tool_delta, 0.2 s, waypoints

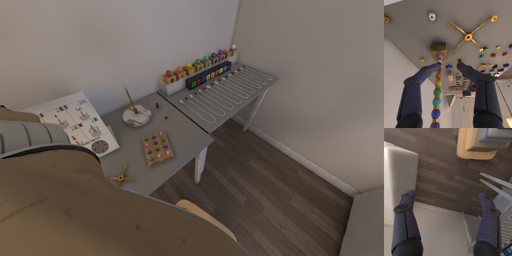R 489 284 -5, 0 100 0, -85 0 53, 126, tips 0 -74 146, 0 74 147. L -820 436 79, -38 88 -29, 60 -1 -80, 35, tips 0 26 146, 0 -26 146. Base. Head 32 50. Camera 586, 0 77 64, 100 0 0

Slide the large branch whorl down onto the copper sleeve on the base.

R500500500500500500500 L504499511504501506501t500500500i500500500 E499500
